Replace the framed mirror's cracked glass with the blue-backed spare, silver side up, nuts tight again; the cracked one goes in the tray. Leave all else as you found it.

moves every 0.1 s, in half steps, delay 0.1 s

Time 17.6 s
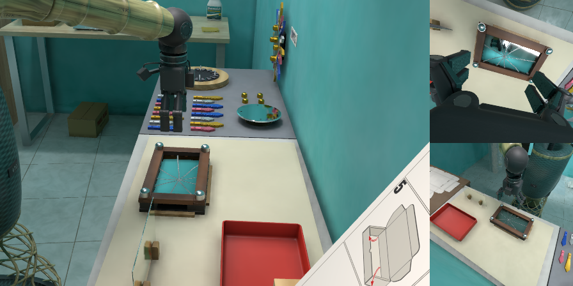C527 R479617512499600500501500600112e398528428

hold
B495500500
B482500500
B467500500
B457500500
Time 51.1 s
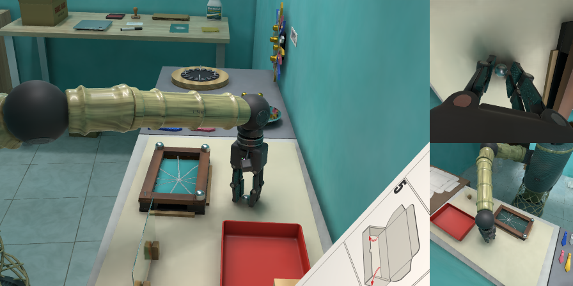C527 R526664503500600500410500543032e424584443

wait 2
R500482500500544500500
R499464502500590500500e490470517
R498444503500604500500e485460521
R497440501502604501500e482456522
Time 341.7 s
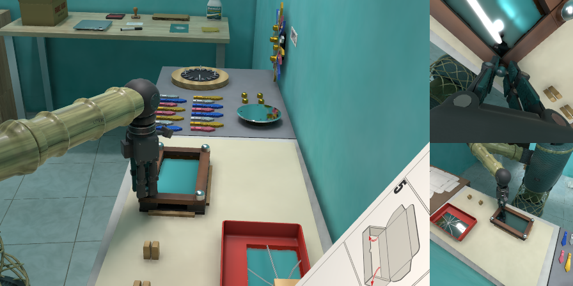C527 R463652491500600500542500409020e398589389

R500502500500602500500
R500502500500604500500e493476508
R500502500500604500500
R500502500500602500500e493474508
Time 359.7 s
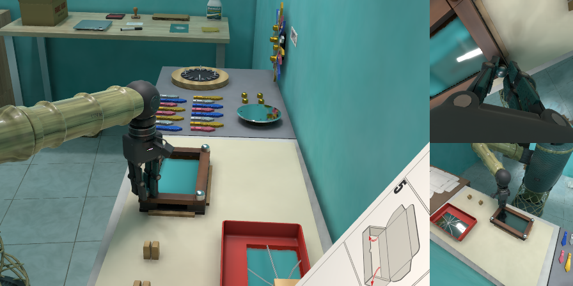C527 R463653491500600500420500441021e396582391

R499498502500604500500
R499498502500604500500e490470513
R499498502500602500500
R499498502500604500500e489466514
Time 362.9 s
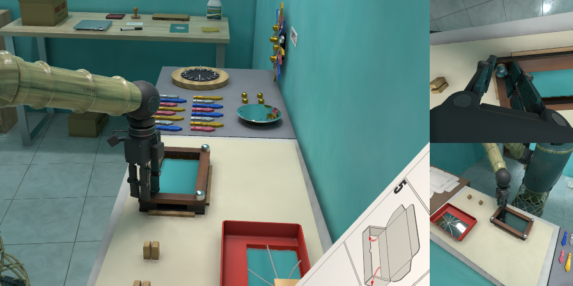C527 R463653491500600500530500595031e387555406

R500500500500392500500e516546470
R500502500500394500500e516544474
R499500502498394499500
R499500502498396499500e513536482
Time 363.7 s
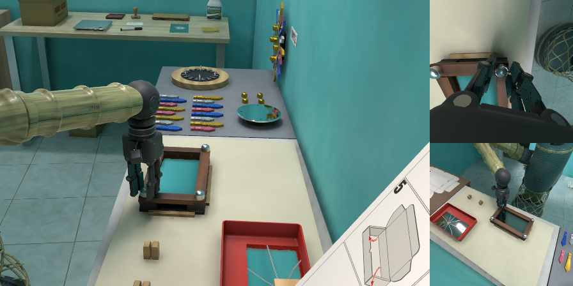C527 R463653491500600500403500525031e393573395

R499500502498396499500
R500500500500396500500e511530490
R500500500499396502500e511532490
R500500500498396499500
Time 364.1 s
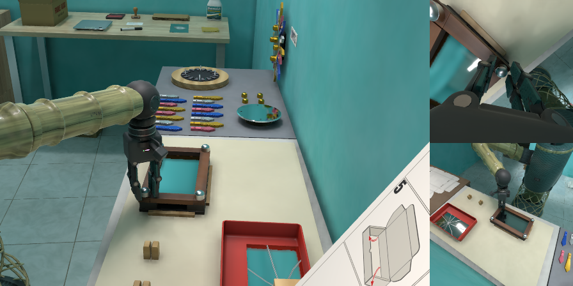C527 R463653491500600500414500448031e395580392

R499500502500396500500e508528491
R499498502500398500500
R500502500500398500500e509528494
R500500500498394499500
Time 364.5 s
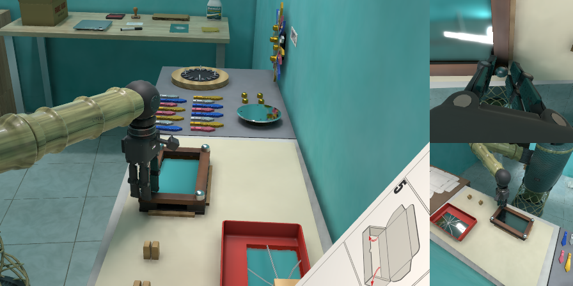C527 R463653491500600500477500403031e397586390

R500500500498396499500e508526495
R499500502500410500500
R499502502500448500500
R502498501500496500482
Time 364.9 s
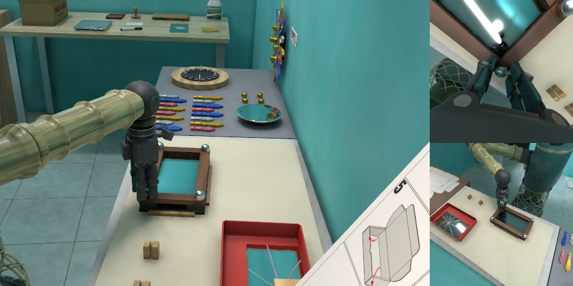C527 R463654491500600500545500411031e398591389

R499498502500552500500e499492502
R499500502500590500500
R500500500500602500500e494478506
R500500500500604500500
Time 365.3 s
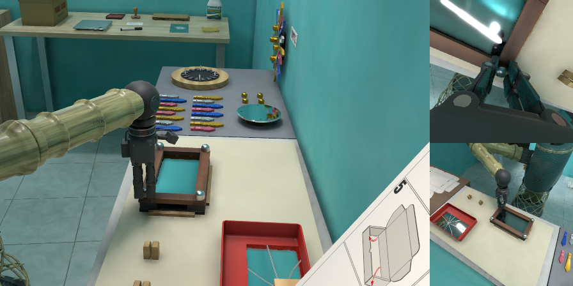C527 R463653491500600500503500400021e398589389

R499500502500606500500e493476508
R499500502500606500500
R499500502502604501500e491474506
R499500502500606500500
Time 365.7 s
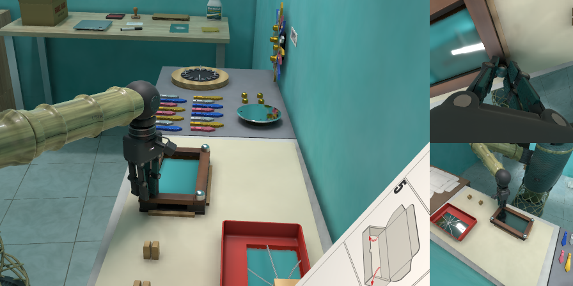C527 R463654491500600500430500428021e396584391

R499500502500604500500e492472509
R499500502500604500500
R499500502501606498500e491472511
R499500502501604498500
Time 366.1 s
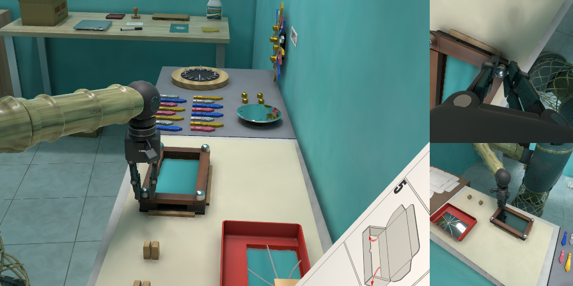C527 R463654491500600500400500500021e395577393

R499500502500604500500e490468513
R499500502500604500500
R501500503500604500500e488466516
R501498503500604500500
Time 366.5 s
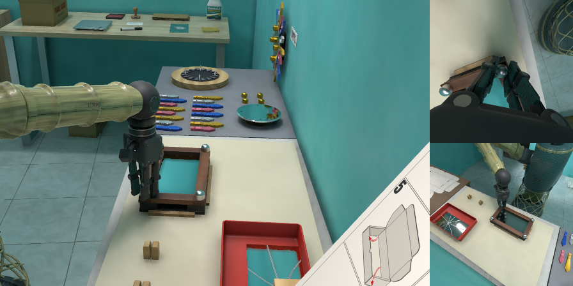C527 R463654491500600500423500564021e392570396

R501498503501606498500e488462521
R501498503501606498500
R501498503502610501500e484458526
R501498503502612501500
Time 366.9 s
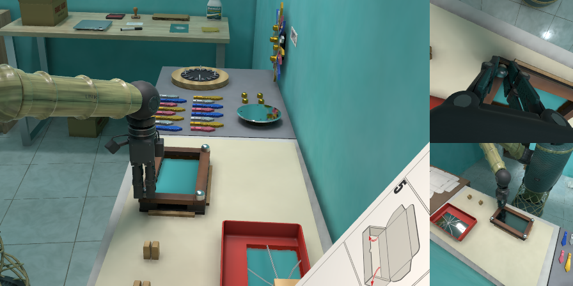C527 R463654491500600500503500600021e390561401

R501498503501610498500e482456534
R501498503501610498500
R501498503500596500500e485458536
R501498503500568500500
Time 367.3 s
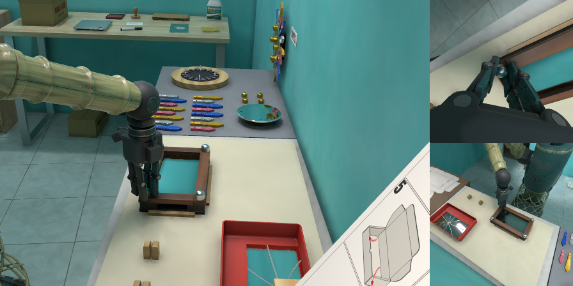C527 R463654491500600500575500566021e386551409

R500500500500472500500
hold
R500500500
hold
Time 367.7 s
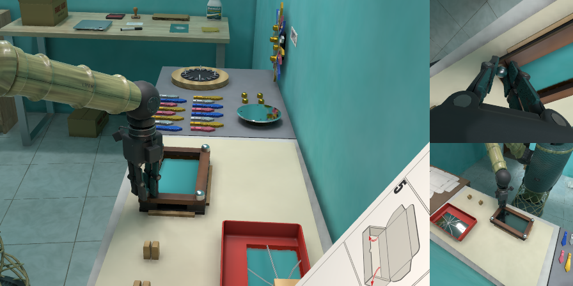C527 R463654491500600500573500569021e385550410

hold
R501500503500498500511
hold
hold
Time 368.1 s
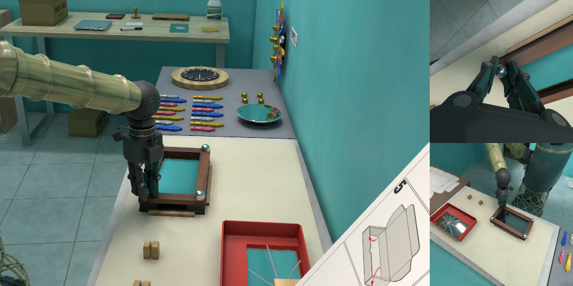C527 R463654491500600500572500569027e386550410

hold
R498492499
R500478500
R499460502e487494494
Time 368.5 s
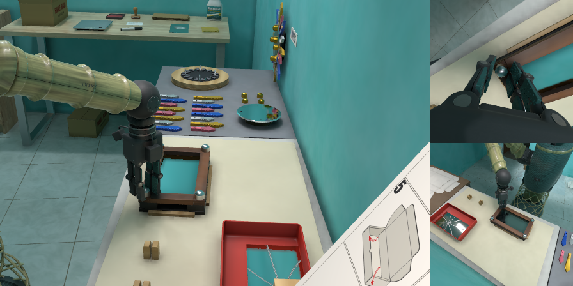C527 R463653491500600500572500570032e385550410

R499444502e481490493
R489432498500500500515e472482492
R467426496e458474484
R441424493500500500529e443472475
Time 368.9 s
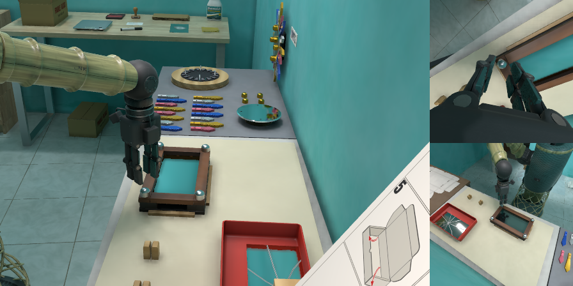C527 R462642491500600500572500570034e381547409

R420424489e427470465
R417434487500500500518e429476466
R429450490e442484472
R454470495e464492483
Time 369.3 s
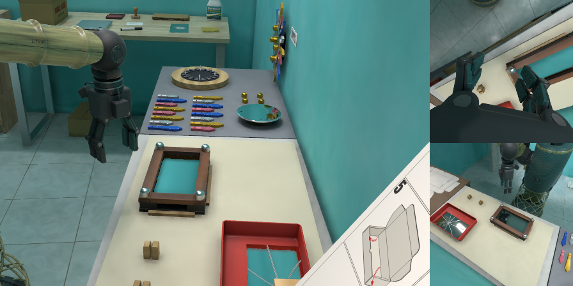C527 R445624488501600500572499570078e366541402

R479488499
hold
hold
hold
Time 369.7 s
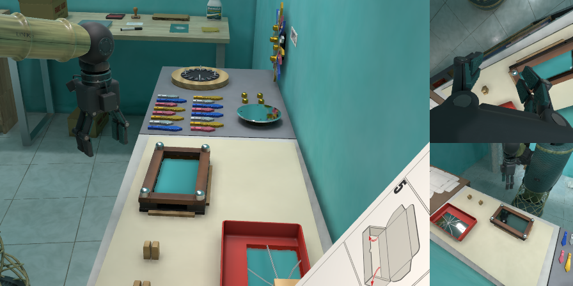C527 R440621488501600500572499570078e361540399

R500500500
hold
hold
hold
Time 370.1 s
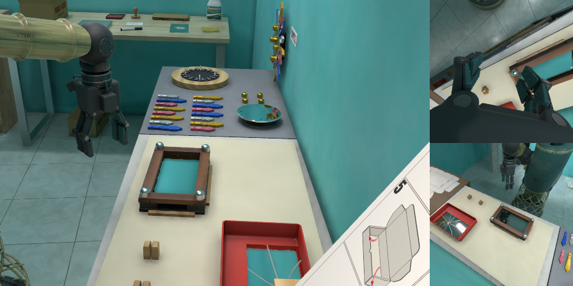C527 R440622488500600500572500570078e361540399

hold
hold
hold
hold
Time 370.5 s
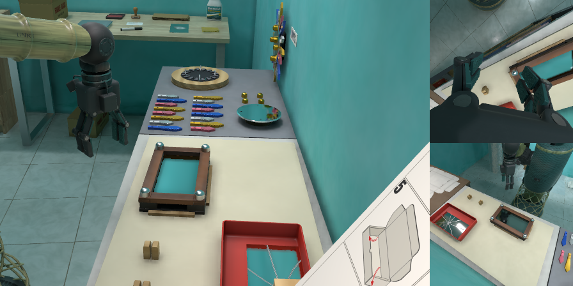C527 R440622488500600500572500570078e361540399

done
